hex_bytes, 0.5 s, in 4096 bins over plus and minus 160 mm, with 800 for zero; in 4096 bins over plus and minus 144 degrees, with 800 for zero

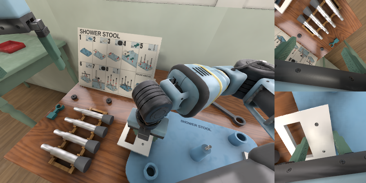R 30 397 149, 0 100 2, 94 1 -34, 57. L -234 138 197, 0 100 0, -97 0 -24, 110. Base. Camera 444, 0 74 67, 100 0 0

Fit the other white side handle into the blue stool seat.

8018058867FC7FE800924800800800800800800000800800800
